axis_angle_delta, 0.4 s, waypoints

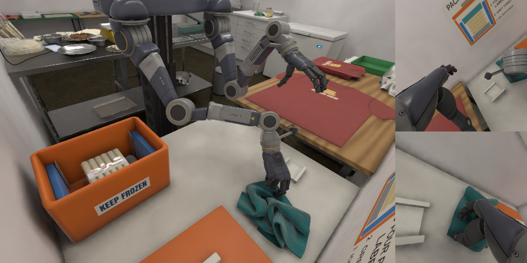R 651 -24 17, 0 0 -100, 91 -42 0, 34, tips 15 22 124, 24 72 125, 6 71 125, -10 40 66, -21 39 60. L 534 190 283, 29 -6 -96, -94 19 -29, 96, tips 15 32 110, 21 -126 111, 3 -126 112, -13 -126 108, -30 -122 88. Base. Camera 774 -537 597, -57 54 -62, 66 75 5

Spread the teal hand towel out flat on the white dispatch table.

right position: 0.0 0.0 -0.1; rotation: 0.18 0.93 -0.32 0.1; gripper: 2.1; thumb: 0.0 0.7 0.0; index: 0.0 -0.7 0.0; middle: 0.0 -0.7 0.0; ring: 0.0 0.0 -0.1; little: 0.0 0.0 0.0
left position: 0.0 0.0 0.0; rotation: 0.28 0.15 -0.95 0.8; thumb: 0.0 0.0 0.0; index: 0.0 -0.1 0.0; middle: 0.0 0.0 0.0; ring: 0.0 0.0 0.0; little: 0.0 0.0 -0.1
base: 0.0 0.0 0.0
